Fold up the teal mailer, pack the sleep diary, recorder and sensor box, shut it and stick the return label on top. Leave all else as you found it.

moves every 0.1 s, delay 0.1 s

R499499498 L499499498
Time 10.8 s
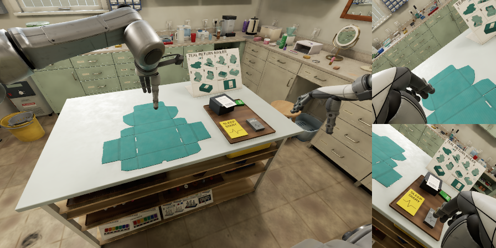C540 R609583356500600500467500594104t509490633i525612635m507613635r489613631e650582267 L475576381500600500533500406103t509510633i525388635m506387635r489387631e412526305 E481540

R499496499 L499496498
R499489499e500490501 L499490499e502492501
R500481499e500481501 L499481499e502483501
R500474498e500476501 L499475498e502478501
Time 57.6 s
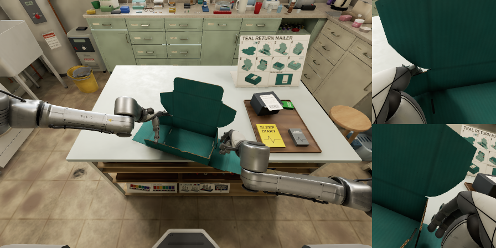C550 R541651345471594520533490594035t514526634i525577635m506577635r489577632e627611279 L480651365544584469478476405103t506540614i525358612m507357613r489357609e384565313 E500550

R467502513515502482500t500503500i500497500m500495500r500495500e451524529 Li500501500
R472502519516502484500i500498501r500496500e455519525
R478502524516502487500t500503500i500497500m500495500r500495500e462512522
R485504529516501491500t500503500i500496500m500496500e473505518
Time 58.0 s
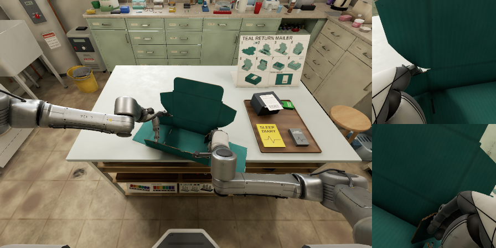C550 R530652352494591540531463588027t515529634i524573635m506572635r489571632e609619289 L480651365544584469478476405103t506540614i525359612m507357613r489357609e385564313 E500550

R492504529514500494500t500503500i500496500e483501513 Li501500500
R497502519509500497500t500503500i500496500e492499507
Rt500507498i500497499m500499500 Li501500501
Rt502518495i499491497m500497499 Lt501488509
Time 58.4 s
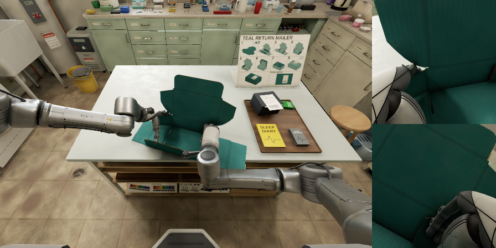C550 R527653362501584555528447580018t516533634i524568635m506565634r489569632e604619292 L480651365544584469479476405103t506540614i524357610m507357613r489357609e385565313 E500550

R501499498499499500500t502521493i499490497m500496499
R504490488494494500500t500508497i500497499m500501500r500502500 Li502503503
R507480477489489499500t497486503i501510502m501510501r500507500
R509474471486486499500t495475505i501517502m501516502r500510500e533476501 Li501503503
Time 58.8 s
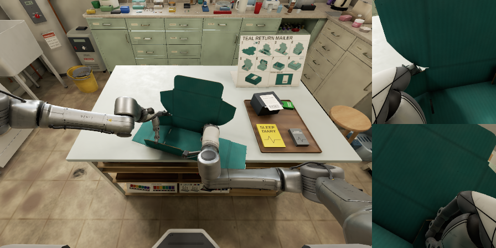C550 R528650358499586551524451584000t519548629i524562633m506563633r489570632e610616291 L481651365544584469479476405103t506540614i525356611m507357613r489357609e385565313 E500550

R509473470486485499500t496477504i501515502m500514502e532472502 Li501503502
R508473471485486499500m500508501e530470503
R507475473486487498500m500503500
R505484482491491499500t500499500 Li500502501
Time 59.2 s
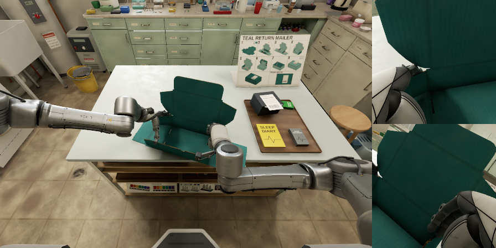C550 R531640346492595531505469595039t514523634i525578635m506579635r489579632e622604292 L480651365544584469479476405103t506540614i526358612m507357613r489357609e385565313 E500550

R502493492
Li499501501
hold
hold
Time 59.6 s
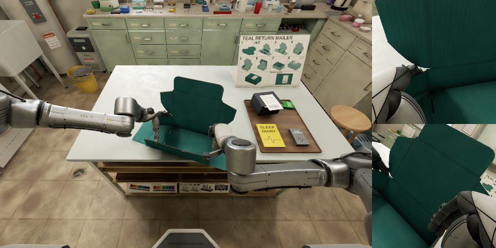C550 R532637342491596526499474597040t514523634i525579635m507579635r489579632e624602292 L480651365544584469478476405103t506540614i525359612m507357613r489357609e385565313 E500550

R500500500 Li500500501
R512501494501492499500
R533503483502477498500
R549505473504466499500m500499500e575432442 Lt501487510
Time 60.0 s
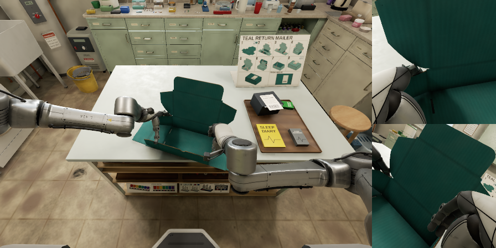C550 R535637341490596526491473596040t514523634i525579635m507579635r489579632e635596286 L481651365544584469478476405103t506540614i525357612m507357613r489357609e385565313 E500550

R555505468504463500500 Li499502501
R550506470504467501500 L500507500
R538509476504474502500
R529512480504479502500
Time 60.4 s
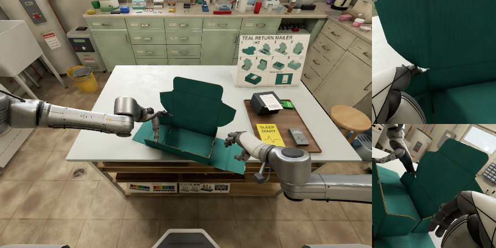C550 R554639329479594525448467579040t514523634i525579635m507578635r489579632e655571261 L480651365544584469478476405103t506540614i524358612m507357613r489357609e384565313 E500550

R526513482504481502500 Li500501500
R526515482504482503500
R528517482504483504500
R530518482504484505500
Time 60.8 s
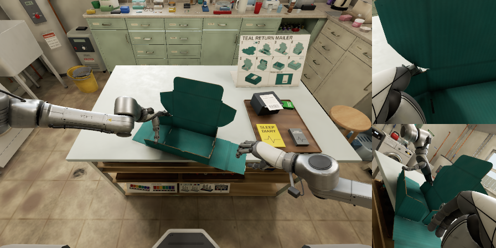C550 R565645322469592524430460560040t514523634i525579635m507578635r489579632e655580237 L480651365544584469478476405103t506540614i524358612m507357613r489357609e384564313 E500550

R528517482505485506500
R521526482510490513500e472550454 Li501500500
R514540481515497523500
R504554484517506527500
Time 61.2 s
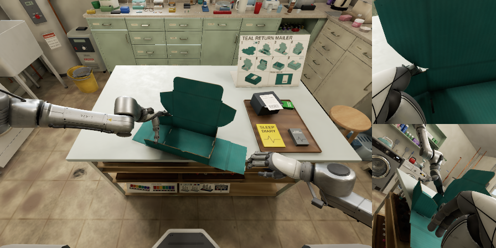C550 R575654315451583528428444541040t514523634i525579635m507578635r489579632e643602216 L480651365544584469478476405103t506540614i525358612m507357613r489357609e385564313 E500550

R494562491516512525500
R485547501511511516500
R480522509 Li501500501
R480505514 L500508501
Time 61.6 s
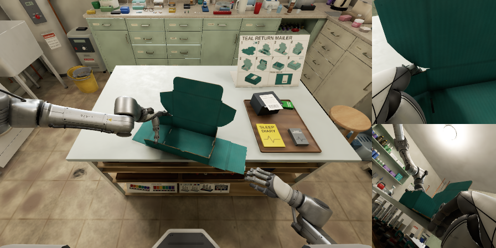C550 R571673314434557549454418534040t514523634i525579635m507578635r489579632e619626210 L480651365544584469478476405103t506540614i525358611m507357613r489357609e385564314 E500550

R481500514t500499500i500501500m500502500r500501500
R487488510500499500500t500498500i500502500m500504500r500502500 Lt501486510
R496472504500496500500t500499500i500501500m500503500r500501500
R500460502499494498500t499496500i500503500m500506500r500504500
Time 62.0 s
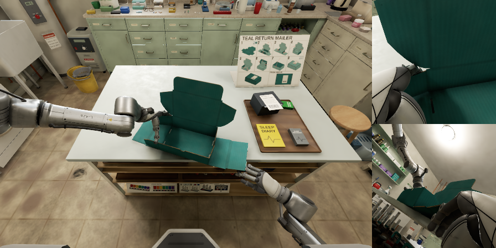C550 R565670319434557548454418534042t514522634i525580635m507580635r489580632e621625213 L480651365544584469478476405103t506540614i525357611m507357613r489357609e385564314 E500550

R498457502497493496500t500499500i500501500m500503500r500501500 Li500502501
R494458504496493494500t499496500i500504500m500506500r500504500
R489459506496493494500t500499500i500501500m500503500r500501500
R485462512497493494500t499496500i500504500m499506500r500504500 Li500501501
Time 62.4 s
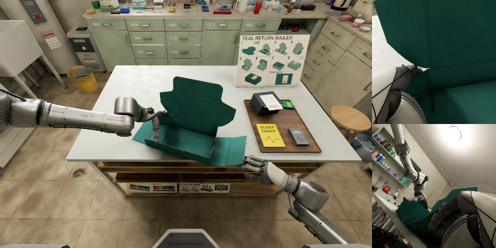C550 R563653320434564539445423533049t513519634i525583635m507584635r489583632e634614218 L480651365544584468478476405103t506540614i525358612m507357613r489357609e385564314 E500550

R483466519499493495500t500499500i500501500m499503500r500501500
R481471524501493495500t499496500i500504500m500506500r500504500e514488541
R479475527501494496500t500499500i500501500m500503501r500501500 Lt501486511
R474481525501495497500t499496500i500504500m500506500r500504500
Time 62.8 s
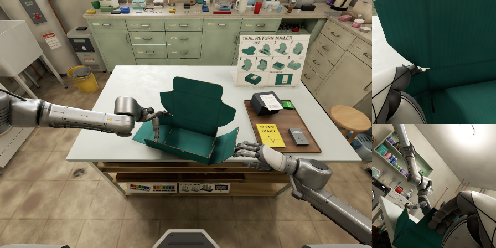C550 R556640327436570532436428528055t513516634i525586635m506588635r489586632e641608234 L480651365543584468478476405103t506540614i525358612m507357613r489357609e385564314 E500550

R469486523502497499500t500499500i500501500m500503500r500501500
R465492520t499497500i500503500m500505500r500503500 Li499501502
R463497519502500500500t500499500i500501500m500502500r500501500
R464506517501500498500t499496500i500504500m500504500r500504500
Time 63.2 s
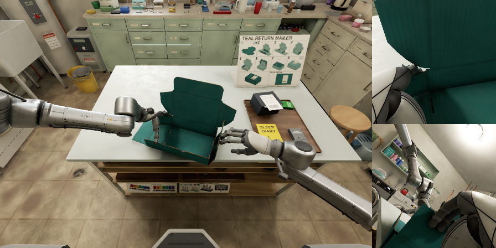C550 R543635337436570530434429524061t512513634i525588635m506592635r489589632e638611249 L480651365543584469478476405103t506540614i525357612m507357613r489357609e385564314 E500550

R467515514499500495500m500502500 Li500502501
R472520510496500488500i499504500m500499500
R478521506493500479500t500501500i499501500m501500500r500500499 Lt501485511
R487516504493500477500t500502500i500498500m500497500r500497500e514435572
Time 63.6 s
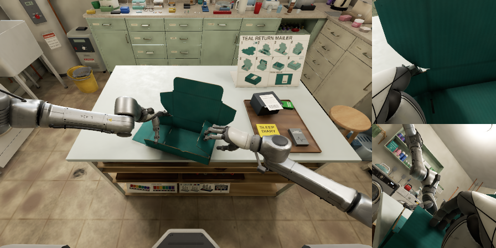C550 R530642342445578528426438526066t512510634i525592635m506594635r489592632e638604269 L480651365543584469478476405103t506540614i525358612m507357613r489357609e385565314 E500550

R495508503494500481500t500501500i500499500m500499500e507434564
R498504501494500485500t500509499i500495500m500497500r500496500 L499507500
R498503501494500486500t500507500i500496500r500497500
R498503500495499486500t500507500i500495500m500497500r500496500 Li500501500
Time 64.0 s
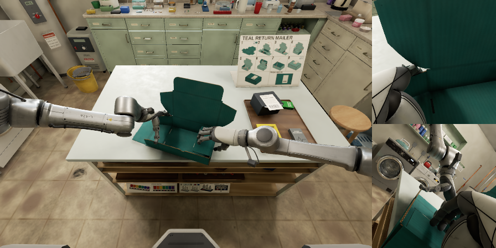C550 R528646342467592521413462531060t513515634i525589635m507592635r489588631e638576294 L480651365543584469478476405103t506540614i525358612m507357613r489357609e385564313 E500550

R498502501495499485500t500506500i500495500m500497500r500496500
R498503501494500485500t500506500i500495500m500497500e453425558
R499503502494500484500t500506499i500495500m500497500r500497500
R499504501494500484500t500506499i500495500m500497500r500497500e445448539
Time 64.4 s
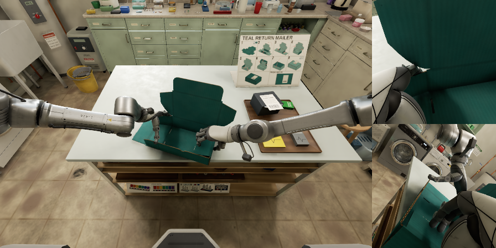C550 R528648343485598514407481533053t513518634i525586635m507588635r489584631e621546317 L480651365544584469478476405103t506540614i525359612m507357613r489357609e385564313 E500550

R499506501494500483500t500506499i499494500m500497500r500497500
R500508500495499483500t499505500m500497500r500497500
R501508500496499487500t499505500i499495500m500497500r500497500 Li500499500
R501509499497500491500t499505500i500495500r500497500 L500508500
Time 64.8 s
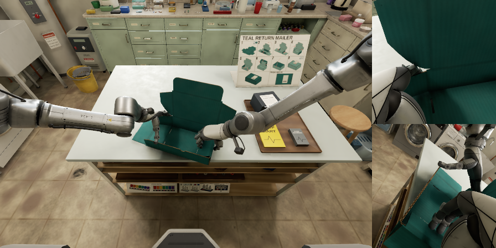C550 R529650343507600507406505532045t514522634i525582635m507585635r489580631e601530327 L481651365544584469478476405103t506540614i525359612m507357613r489357609e385564313 E500550

R502508498498500493500t499505499i500495499m500497499r500497500
R503507498499500494500t499505499m500497499r500497500
R505507498499500496500t498504499i500497500m500497500r500497500
R506507497t500503499
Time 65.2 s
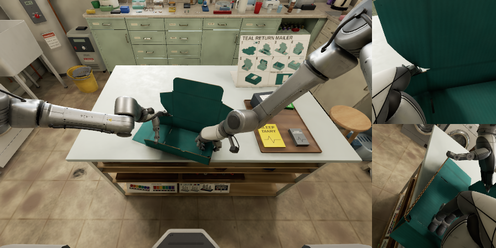C550 R530653342516599504407514533036t515527633i524577635m507581634r489576631e592527330 L481651365544584469478476405103t506540614i525357612m507357613r489357609e385564313 E500550

R507507497499500499500t500503500i500497500m500498500
R506506498t500503500m500498500r500498500
R504503499500500499500t500502500i500496500m500498500
Rt499501500r500499500 Li501501500
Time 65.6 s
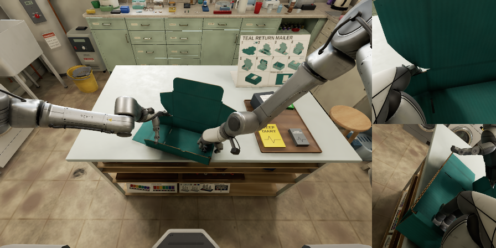C550 R532655342517599503407515533031t515531633i525577635m507579635r489575631e593529330 L481651365543584469478476405103t506540614i525357612m507357613r489357609e385564313 E500550

Rt499501500 Lt501485511
R501500500500500500500t499501500
Rt499500500 L500507500
Rt499500500 Lt501484511r500500499
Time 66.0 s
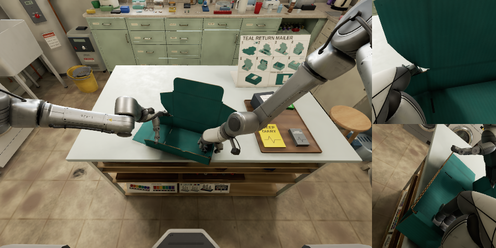C550 R533655342517598503407515533030t516532633i525577636m507578635r489575631e593528330 L481651364543584468478476405103t506540614i525358612m507357613r489357609e385564313 E500550

Rt499500500
Rt499500500r500499500
Rt499500500
Rt499500500 Li500500501
Rt499500500r500498500
Rt499500500
Rt499500500
R502501499t499500500r500498499 Li499501500
R503502498t499500500
R503503498t499500500
Rt499500500r500499500
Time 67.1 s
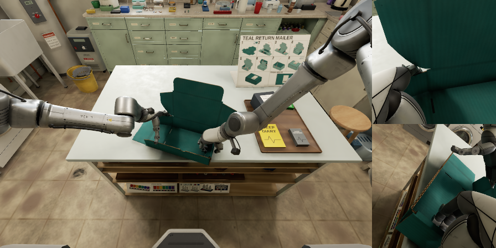C550 R533655341517598503407515533030t515531633i525577636m507578635r489574631e593528330 L481651364544584469478476405103t506540614i525358612m507357613r489357608e385564313 E500550

Rt499500500
Rt499500500
R503502498500500502500t499500500
R504501498502500507500t499501500 Lt502484512i500500501
R505500497504500512500t499501500
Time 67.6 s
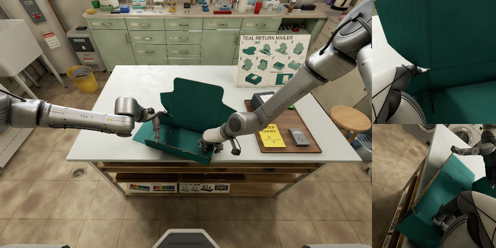C550 R533655341515599504406513533030t515531633i525577636m507578635r489574632e599532328 L481651364544584469478476405103t506540614i524358612m507357613r489357608e385564313 E500550

R505500497505500514500t500503500i500494499m500497500
R504499498505500515500i500493499
R503498499505500515500t500504499i499492499m500497500r500498499
R503498499505500515500t500505498i499492498m500497499r500498499
